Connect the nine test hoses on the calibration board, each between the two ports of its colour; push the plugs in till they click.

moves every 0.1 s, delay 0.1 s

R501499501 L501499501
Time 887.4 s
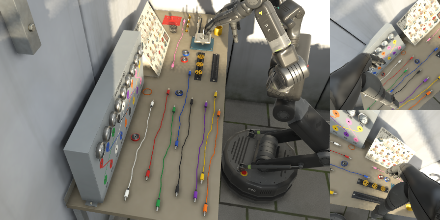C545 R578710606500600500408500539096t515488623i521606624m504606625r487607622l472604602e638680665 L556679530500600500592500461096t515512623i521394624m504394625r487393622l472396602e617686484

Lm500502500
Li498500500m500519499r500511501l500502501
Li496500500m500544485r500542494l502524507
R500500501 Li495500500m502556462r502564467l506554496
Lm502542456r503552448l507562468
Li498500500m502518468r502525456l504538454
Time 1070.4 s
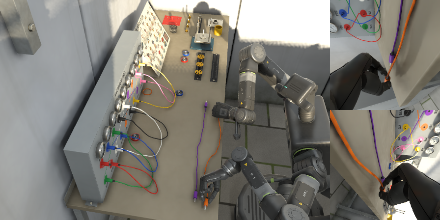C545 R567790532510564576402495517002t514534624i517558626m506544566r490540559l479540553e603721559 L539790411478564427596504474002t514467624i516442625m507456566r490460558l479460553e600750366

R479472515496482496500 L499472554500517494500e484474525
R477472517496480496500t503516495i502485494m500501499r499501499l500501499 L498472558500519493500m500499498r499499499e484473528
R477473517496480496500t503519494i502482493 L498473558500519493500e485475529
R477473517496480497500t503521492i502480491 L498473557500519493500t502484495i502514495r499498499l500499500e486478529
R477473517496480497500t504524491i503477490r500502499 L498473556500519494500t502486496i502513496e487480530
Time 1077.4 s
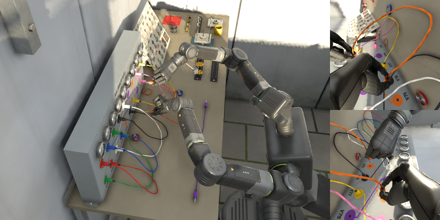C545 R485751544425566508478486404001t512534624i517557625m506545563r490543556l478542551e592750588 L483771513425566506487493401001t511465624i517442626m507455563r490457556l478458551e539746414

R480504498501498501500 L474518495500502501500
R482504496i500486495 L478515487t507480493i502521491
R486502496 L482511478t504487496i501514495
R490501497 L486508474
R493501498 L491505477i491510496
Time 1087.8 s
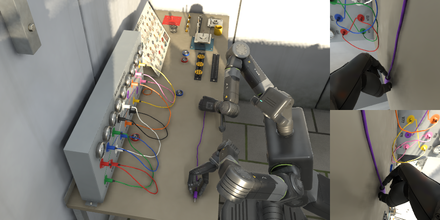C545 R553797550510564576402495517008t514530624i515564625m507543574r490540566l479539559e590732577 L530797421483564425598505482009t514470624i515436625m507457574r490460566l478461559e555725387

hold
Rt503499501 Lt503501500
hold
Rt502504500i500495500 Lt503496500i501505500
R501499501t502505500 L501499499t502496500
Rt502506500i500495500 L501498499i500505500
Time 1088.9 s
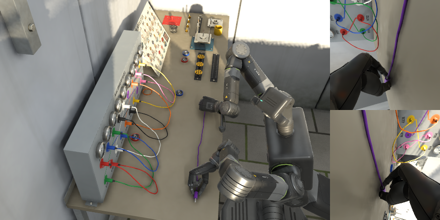C545 R553797550510564576402495517002t513534625i516560626m507543574r490540566l479539559e590732577 L530797421483564425598505482004t514468624i516441625m506457574r490460566l478461559e555724387

Rt503517494i503484494m500500497r500500497 Lt502493499i501505499m500500497r500500497
R501499500t503519494i503481493m500500497r500500497l501501497 Lt501492498i501507498m500500497r500500497l501499498
R501495499t504526489i505474488m500500497r500500497 L501495501t502489496i502511496m500500497l500500498
R500490497t504528488i505472487m500500497r500500497l500500498 L501490503t502488496i502512496m500500497r500500497l500500498
R499481495500499500500t504521493i504480492m500500497r500500497l500500498 L500482506500501500500t502487496i502513496m500500497r500499497l500500498
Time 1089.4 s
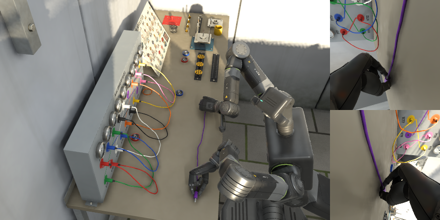C545 R553797550510564576402495517001t513535624i516558625m507544569r490540561l479540555e590732577 L530797422483564425598505482003t514466624i516441625m507456569r490460561l479460555e555724387

R497475492500497499500t503513496i502487495m500500497l500500498 L499476510500503499500m500500497l500499498
R494472490499492497500m500500497r500501498l500501498 L496472517501508498500
R490471488499487496500m500500497 L493471523501513497500m500500497r500499498l500499498
R486472488498483495500m500501498r500501499l500501499 L489471527502517496500
R484472487498481494500 L487471530502519495500e510495492
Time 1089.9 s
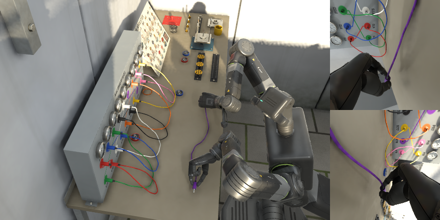C545 R550786546505565576400498508001t513535624i516559625m507544564r490541558l479540552e595728578 L528786428478565428596503473002t514466624i516442626m507456565r490459558l478459552e559720385

R484472487498480493500i502487496r499501499l500501499e518498509 L486472531503520495500t501486496i502514495m500499498r500499499l500499499e508497493
R484472487498480493500t504516494i503484494e515500509 L486472532502520495500e500504493
R483471487498480494500t504519493i504481493r499501499e508508511 L486472531503520495500t502483494i503517493r499499499e493511492
R483473488498479494500t504521492i504478491r500502499e503513511 L486473531503520495500t502485495i503515494r499499499e492512494
R483474488498480494500t504524491i503475489e499514509 L486474529502520495500t502483494i503516493
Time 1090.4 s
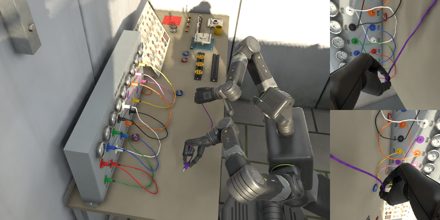C545 R541773540488568573403509476001t514535624i517559626m507545563r490542556l478542551e602728582 L521773444462570440583497444003t514466624i516442626m507455563r490458556l478458551e561720382

R486475490498482494500t505526489i502473487e497512507 L488475527502518496500t503480493i504519492
R490480491499486496500t506527488i501473486e496509504 L491481521502514497500t503477492i503521491
R493486494499490497500t508527488i503473487e498504502 L494486514502510498500t504475490i503524489
Rt508528488 L497493506t506474489i498526487
R499496499t507520493i503480492m500501499 Lt510484494i496519491
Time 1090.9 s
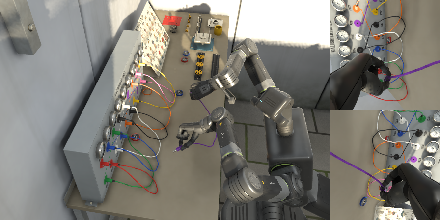C545 R534764535475571566414516451001t512535624i517558625m507545563r490543556l478542551e601733585 L515764456453575453565493424000t509462623i524444625m507455562r490457556l478458551e559722382

Rt506513496i501487495 Lt513491497i499512495
Lt513489497i500511496
Lt508486496
Ri502487496 Lt502486496i502511497
Lt499486496i502511496
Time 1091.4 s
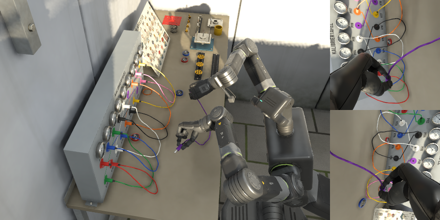C545 R534763535475571565415516450002t516534624i516559625m507546562r490543556l478542551e601733585 L514763457452575454564494423003t518467624i516442625m507455562r490457556l478458551e559722382

hold
Rt500513496i502486495 L502500499t498488496i502513495
hold
hold
hold
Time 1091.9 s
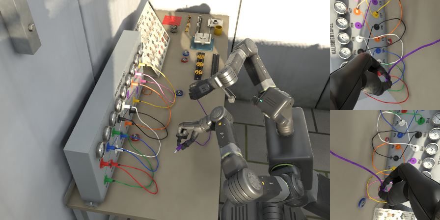C545 R534763535475571565415516450003t515534624i516559626m507546562r490543556l478542551e601732585 L515763457452575454564494423003t516466624i516441625m507455562r490457556l478458551e559722381

hold
hold
B500499500
B504491498
B509477496
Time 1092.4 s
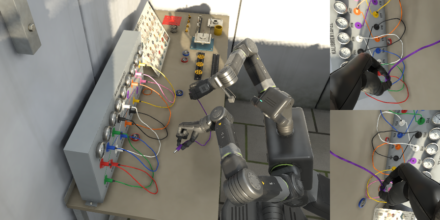C545 R534763535475571565415516450003t515534624i516559626m507546562r490543556l478542551e601732585 L515763457452575454564494423003t516466624i516442625m507455562r490457556l478458551e559722382

B515463493
B517455492
B517457492
Lt499487496 B513466494
B507482497
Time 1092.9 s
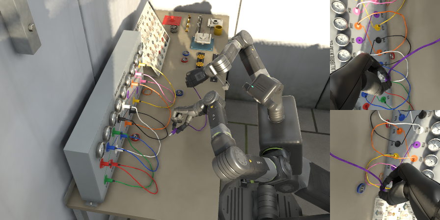C545 R531764560477572565414516452003t515534624i516559626m507546562r490543556l478542551e600733605 L510763482451575455562493422003t516466624i516442625m507455562r490457556l478458551e553722403

L502498492
hold
Rt500514495
R500501503500500500500
hold
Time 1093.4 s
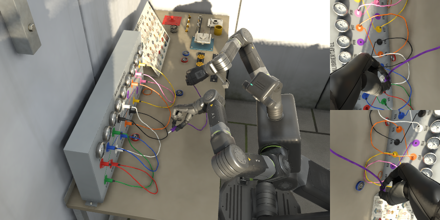C545 R531762560476571566414516452002t514534624i516559626m507546562r490543556l478542551e600732609 L510763483451575456562494421003t513466624i516442625m507455562r490457556l478458551e552722407

hold
R501498499
hold
hold
hold
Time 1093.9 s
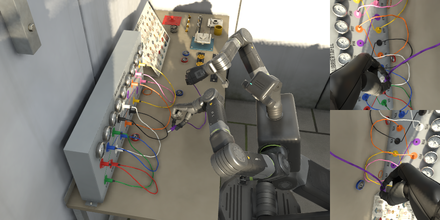C545 R531763561476571566414516452002t513535624i516559626m507546562r490543556l478542551e600732609 L510763484451575456562494421003t513466624i516442625m507455562r490457556l478458551e552722407

hold
hold
hold
hold
hold
